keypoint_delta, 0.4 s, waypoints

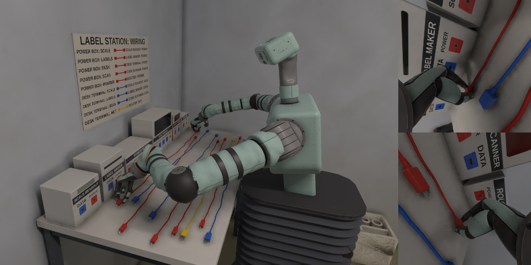R 4 559 1597, 14 90 41, -95 0 31, 2, tips 13 28 104, 14 49 105, 5 37 56. L -262 560 802, -13 90 -41, 95 -1 -32, 1, tips 12 -30 104, 13 -51 105, 5 -37 56. Base. Camera 574, 1 34 94, 100 -4 0

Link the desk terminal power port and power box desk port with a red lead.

R498439467478499510485499501t501510497i501490496m500501498 L514459504476500507487500509t501495499i501505499m500500498 B500500500
